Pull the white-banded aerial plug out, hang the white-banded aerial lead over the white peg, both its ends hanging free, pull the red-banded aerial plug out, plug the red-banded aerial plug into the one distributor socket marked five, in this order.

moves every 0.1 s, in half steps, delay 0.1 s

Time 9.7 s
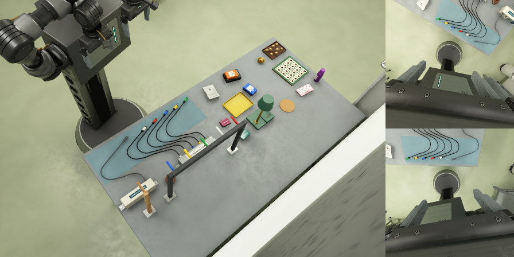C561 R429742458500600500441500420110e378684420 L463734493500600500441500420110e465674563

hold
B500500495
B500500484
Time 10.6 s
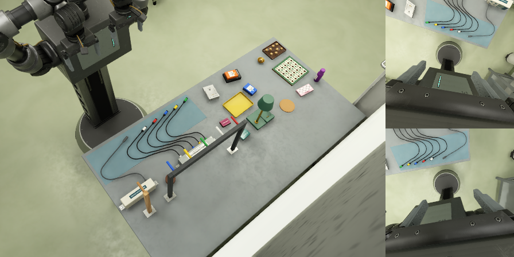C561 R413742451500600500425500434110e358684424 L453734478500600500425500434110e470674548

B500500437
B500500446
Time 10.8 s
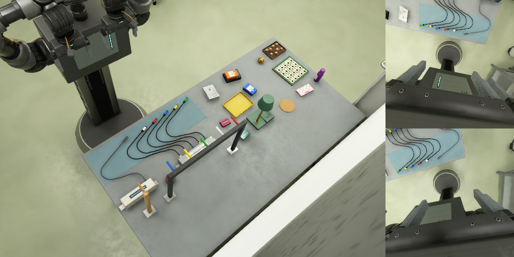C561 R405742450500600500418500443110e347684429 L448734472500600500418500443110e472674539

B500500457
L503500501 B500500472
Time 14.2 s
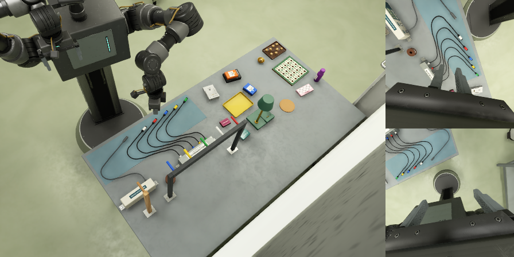C561 R397742449500600500412500452110e334684436 L484801434500600501491499600027e513715487

L539562471499388498500e511540478
L539564469500390500500e515552475
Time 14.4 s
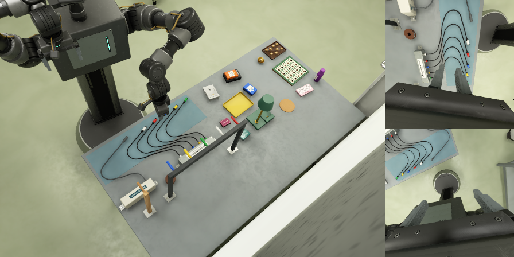C561 R397742449500600500412500452110e334684436 L488807431500600500453500588027e515719485

L543568468500390500500
L547570466499388498500
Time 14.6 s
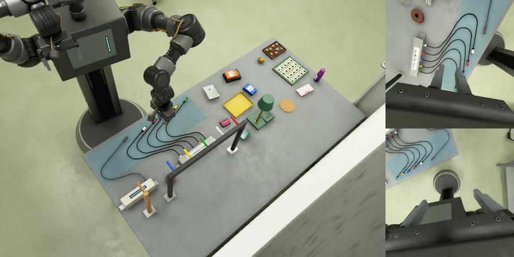C561 R397742449500600500412500452110e334684436 L492814428500600500422499563027e516724482

L545572467499386498500
L542572466499390498500e509568477
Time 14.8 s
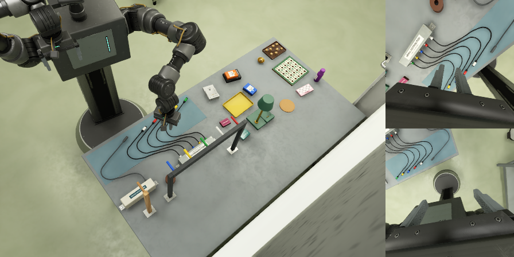C561 R397742449500600500412500452110e334684436 L497822424500600500404500527027e518732479

L540572466498398501500e503566476
L537574465498410501500
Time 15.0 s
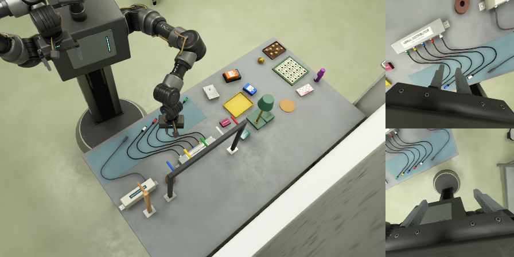C561 R397742449500600500412500452110e334684436 L501829421500600501401500487027e519739477

L537582465499434498500
L534588465499454498500
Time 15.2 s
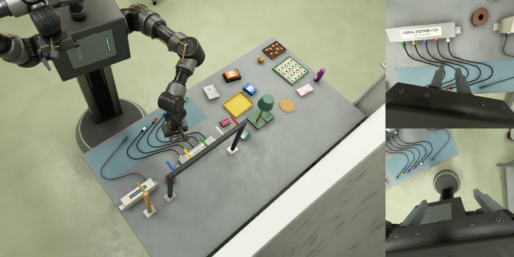C561 R397742449500600500412500452110e334684436 L505837417500600500409500458027e519746474

L526580468499470498500
L519562475499478498500
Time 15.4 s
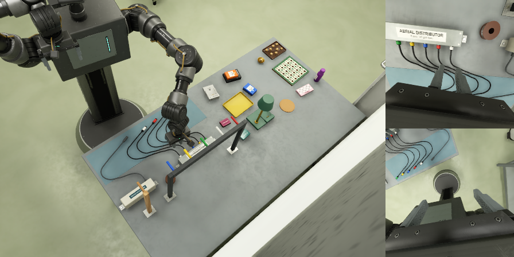C561 R397742449500600500412500452110e334684436 L509847414500600501416500445027e517754471

L512542482497486499500
L508524490497492499500
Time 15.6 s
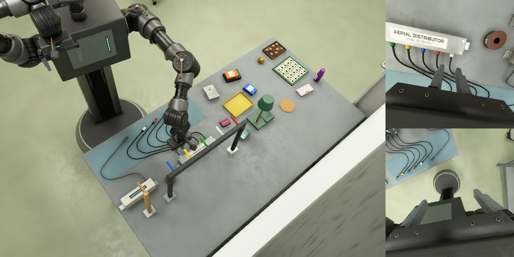C561 R397742448500600500412500452110e334684436 L511853411500600501421501439027e515760468

L504510495
L501504497500498500500
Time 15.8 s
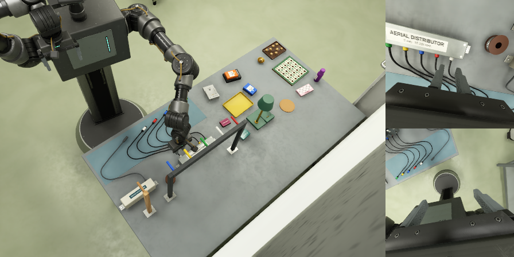C561 R397742449500600500412500452110e334684436 L511855410500600500422500438027e514763468

hold
hold
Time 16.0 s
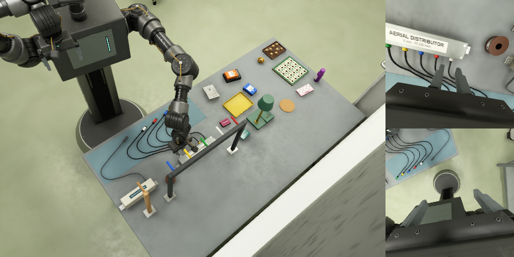C561 R397742449500600500412500452110e334684436 L511855410500600500422500437027e514763467

hold
hold
L502506499
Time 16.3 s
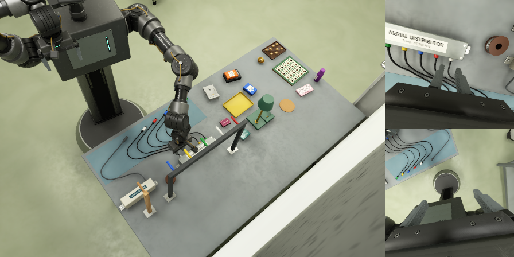C561 R397742449500600500412500452110e334684436 L511855410500600500422500437027e513763467

L502514496
L503524493
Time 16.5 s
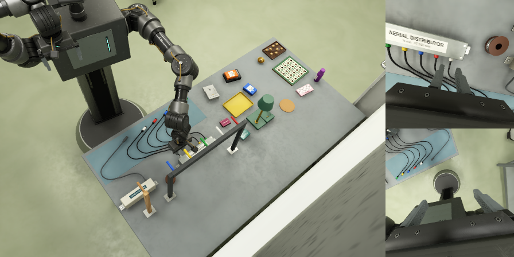C561 R397742449500600500412500452110e334684436 L511856410500600500422500437027e513764467

L503532491
L503534493
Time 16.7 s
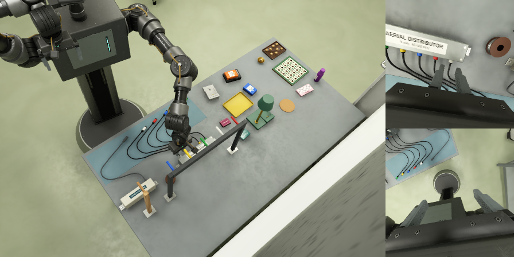C561 R397742449500600500412500452110e334684436 L512858409500600500422500437027e512766466

L501532497
L502526499
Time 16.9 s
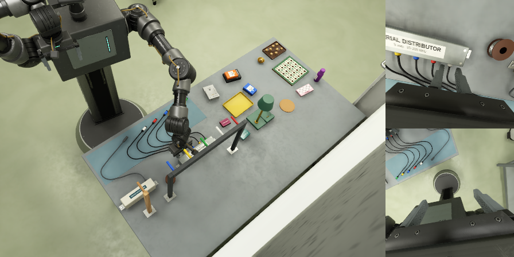C561 R397742449500600500412500452110e334684436 L512862408500600500422500437027e511769465

L500518500
L500510500
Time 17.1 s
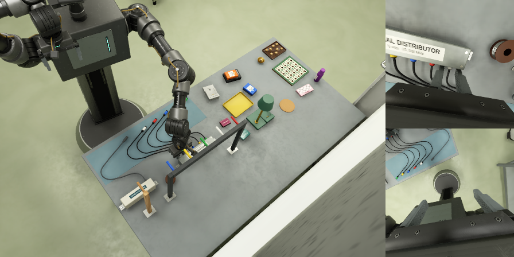C561 R397742449500600500412500452110e334684436 L512865408500600500422500437027e510771465

hold
hold
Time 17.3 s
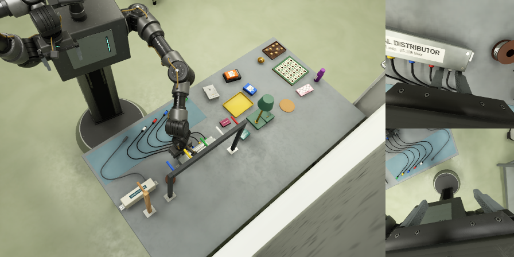C561 R397742449500600500412500452110e334684436 L512866408500600500422500437027e510772465

L500498500500502500473
hold
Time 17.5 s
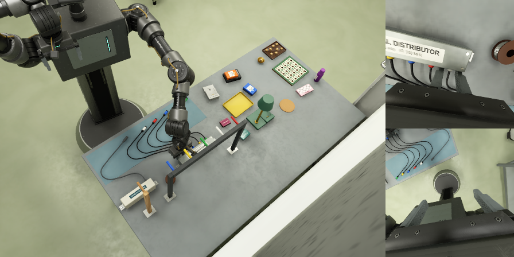C561 R397742449500600500412500452110e334684436 L512866408500600500422500437027e510772465

L500500500500500500500
hold
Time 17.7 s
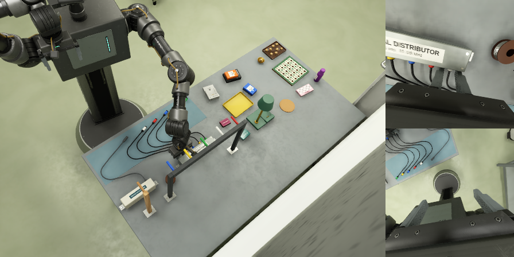C561 R397742449500600500412500452110e334684436 L512866408500600500422500438019e510772465

hold
hold
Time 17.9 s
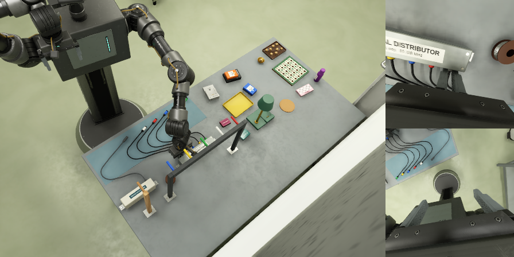C561 R397742449500600500412500452110e334684436 L512866408500600500422500437011e510772465

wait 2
L495500506
L489500512
L485500520
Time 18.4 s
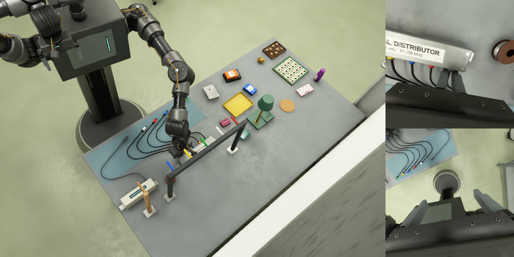C561 R397742449500600500412500452110e334684436 L512866408501600500422500437011e510771465

L478498527
L474498532
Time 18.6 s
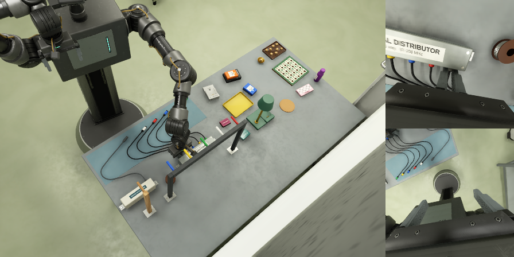C561 R397742448500600500412500452110e334684436 L512866409501600499422500437011e512771466

L473500531
L475502510
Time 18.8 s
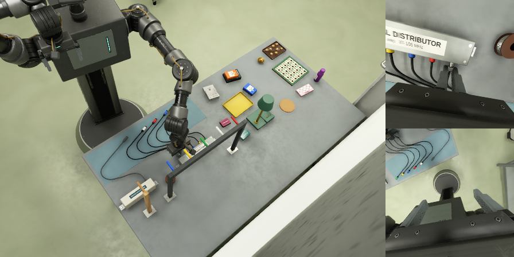C561 R397742448500600500412500452110e334684436 L509866412501600499422500437011e514771468

L477504491
L481508479
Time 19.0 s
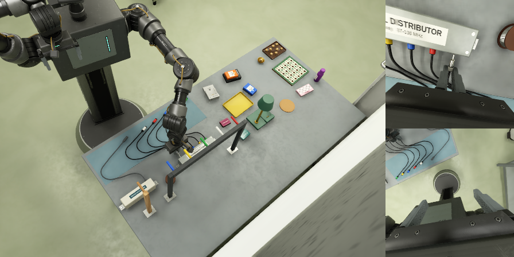C561 R397742449500600500412500452110e334684436 L507866414500600500422500437011e515771468

L484510477
L493512483
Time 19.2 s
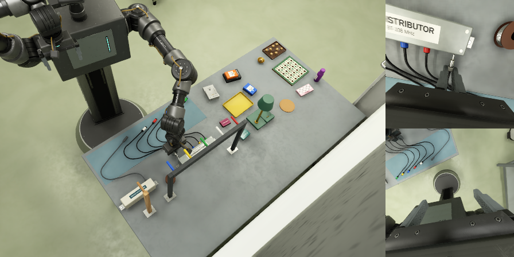C561 R397742449500600500412500452110e334684436 L504867412500600500422500437011e512772467

L500514493499500498512
L502510499
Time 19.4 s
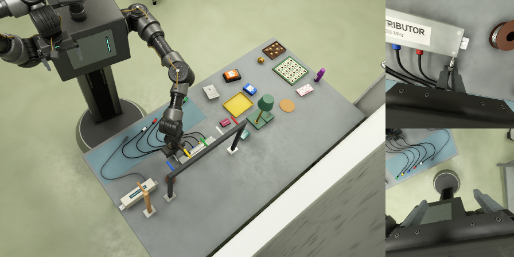C561 R397742448500600500412500452110e334684436 L503868410500600500422500437011e510773465

hold
hold
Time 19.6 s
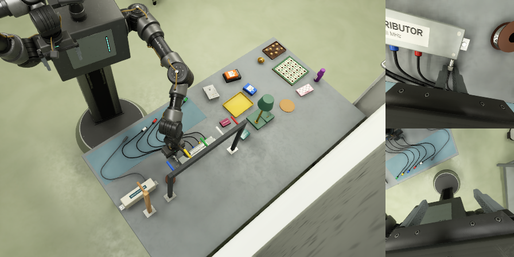C561 R397742449500600500412500452110e334684436 L504869409501600500422501437022e509774465

hold
hold
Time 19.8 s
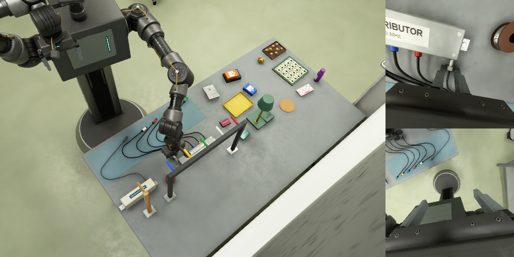C561 R397742449500600500412500452110e334684436 L504869409501600500422500437023e509774465

hold
L500500500
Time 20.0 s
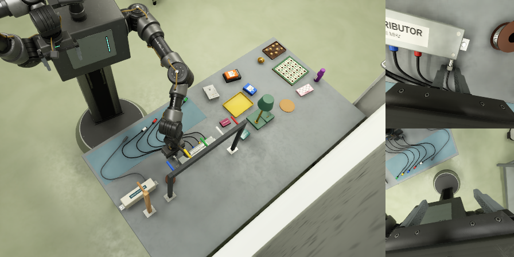C561 R397742449500600500412500452110e334684436 L504869409501600500422500437023e509774465

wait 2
L498490501500502500500
L497480502500508500500
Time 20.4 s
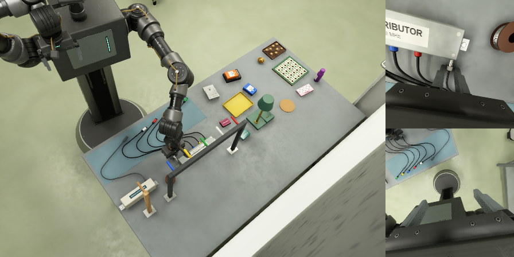C561 R397742449500600500412500452110e334684436 L504869409501600500422500438023e509774465

L492466503500516500500e506466501
L483458504501530502500
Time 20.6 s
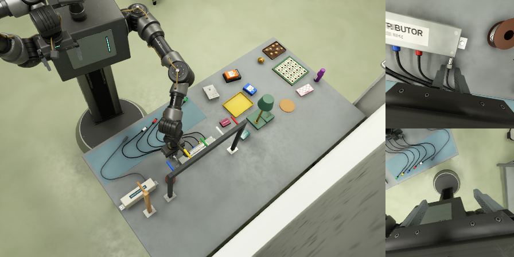C561 R397742449500600500412500452110e334684436 L503867409501600500420500441023e510772465

L464462500500554500500
L445476501500578500500
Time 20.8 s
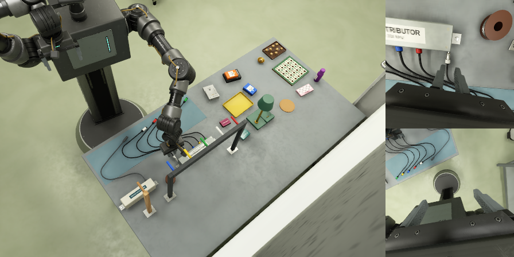C561 R397742449500600500412500452110e334684436 L501862410500600500412500452023e510768465

L430486500500594500500
L422488500500600500500e465464480
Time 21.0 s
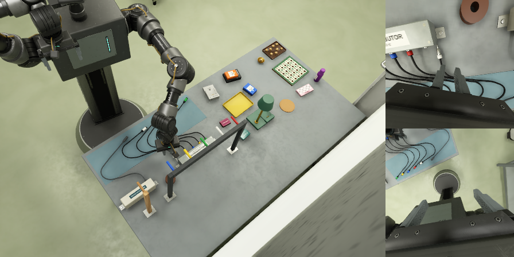C561 R397742449500600500412500452110e334684436 L494860410500600500402500481023e509765464

L421490501502602499500
L420488499502602499500
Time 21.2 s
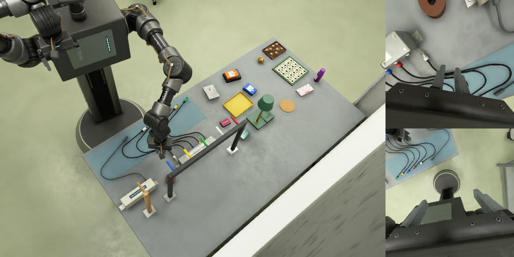C561 R397742449500600500412500452110e334684436 L486859410500600499402500518023e506761462

L420488499501602502500
L420488499501604502500e450466481
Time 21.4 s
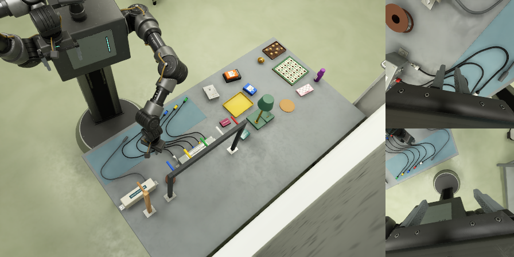C561 R397742449500600500412500452110e334684436 L478858410501600500415501553023e500758460

L422488500500604500500e445468480
L422488500500602500500e449482482
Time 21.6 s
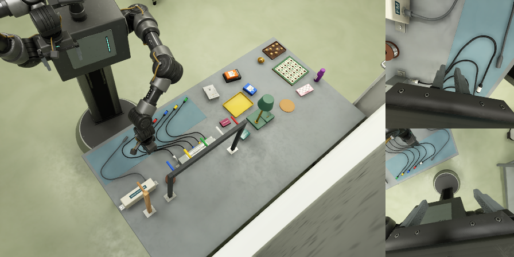C561 R397742449500600500412500452110e334684436 L469856410500600500441500581023e495755457

L421488501500602500500e450490483
L420488499500604500500e451494485
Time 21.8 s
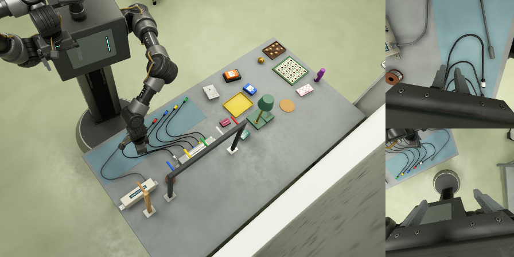C561 R397742449500600500412500452110e334684435 L461855410500600500474500597023e490752455

L425488500500598500500e454500486
L430490500500590500500e456496489
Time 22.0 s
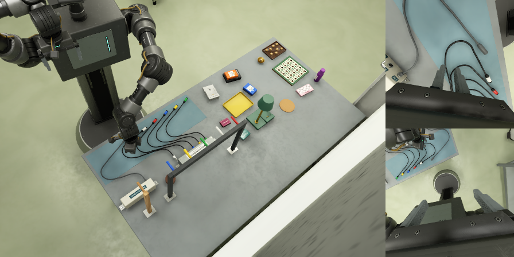C561 R397742449500600500412500452110e334684436 L453854410500600500511500599023e484751454

L441492499500578500500e462502490
L456494499500560500500e471502493
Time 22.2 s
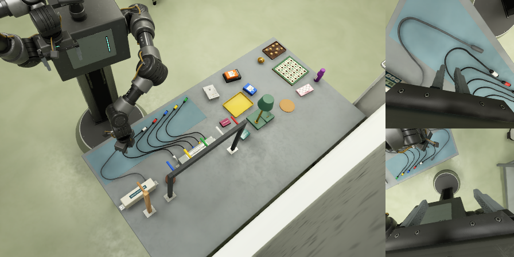C561 R397742449500600500412500452110e334684436 L446853410500600500542500591023e479751453

L471494500500540500500
L481496501500524500500
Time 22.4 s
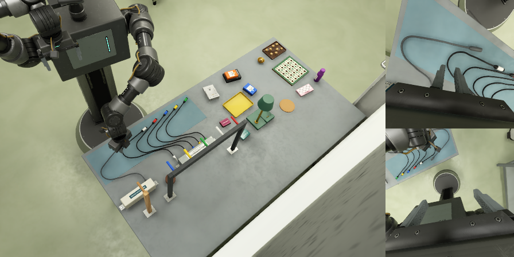C561 R397742449500600500412500452110e334684436 L441852410500600500559500581023e476752452

L493498500500510500500
L497500499500504500500
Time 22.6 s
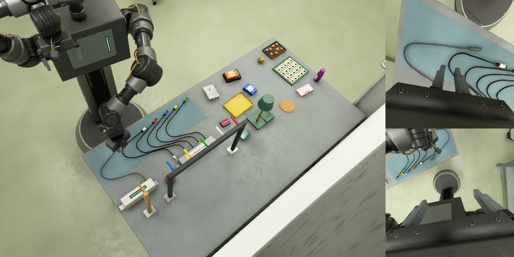C561 R397742449500600500412500452110e334684436 L440852410500600500564500576023e474751451

hold
hold
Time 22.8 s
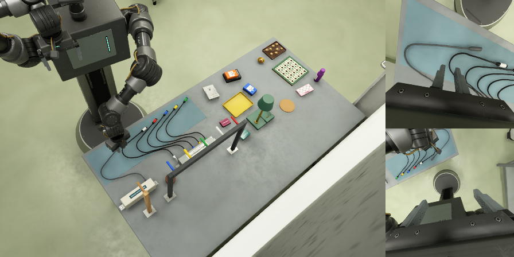C561 R397742449500600500412500452110e334684436 L440852410501600500565500576023e474751451

L502506499
L503516498500498500500e509522499
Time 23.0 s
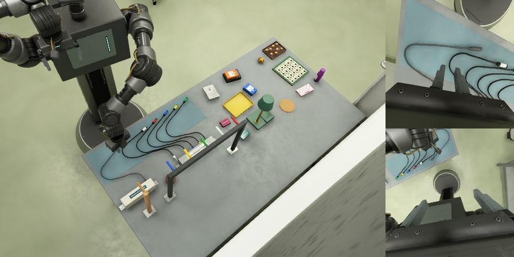C561 R397742449500600500412500452110e334684436 L440852409501600500565500576023e474751451

L508532497500494500500e512542497
L513544494500492500500
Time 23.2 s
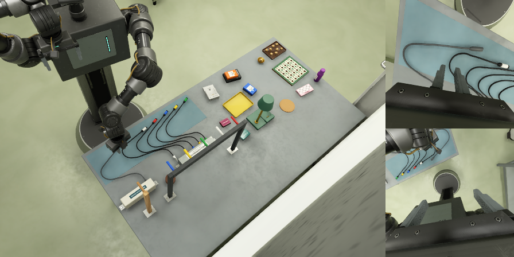C561 R397742449500600500412500452110e334684436 L440854409500600500564500576023e474753451

L514548493500492500500
L513548494500494500500e505546497
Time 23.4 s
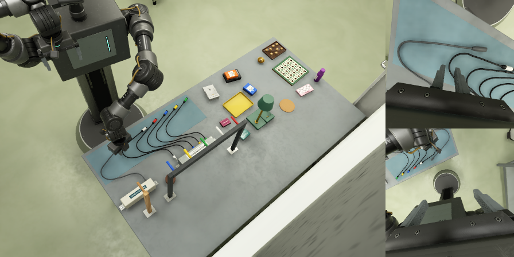C561 R397742449500600500412500452110e334684436 L442859408501600500562500578023e475758451

L508542497500496500500e504548499
L503534498
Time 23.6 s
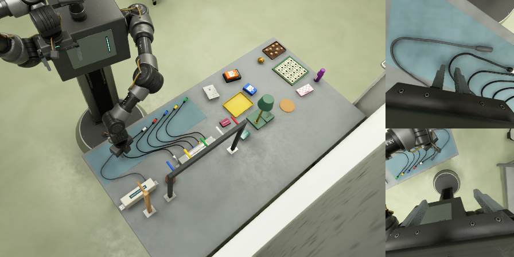C561 R397742449500600500412500452110e334684436 L443864408500600500561500580023e475763450

L500526500
L500520500
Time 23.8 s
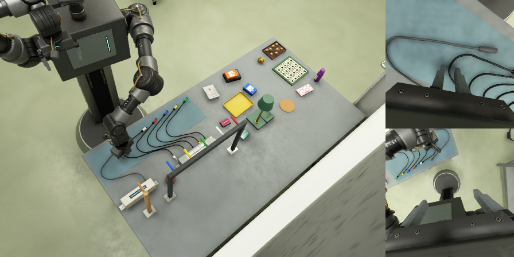C561 R397742449500600500412500452110e334684436 L443868408500600500560499580023e475767450

hold
L500502500
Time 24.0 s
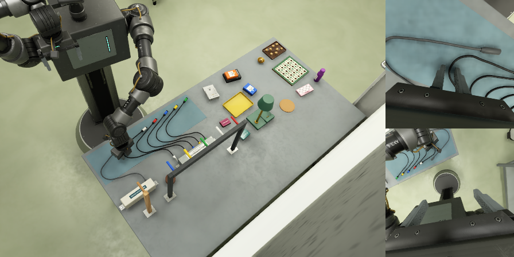C561 R397742449500600500412500452110e334684436 L443870408500600500560500580023e475769450

L500500500
L500500500500500500478
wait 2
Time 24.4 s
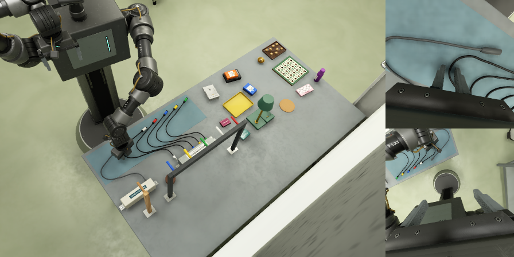C561 R397742449500600500412500452110e334684436 L443870408500600500560500580023e475769450

hold
hold
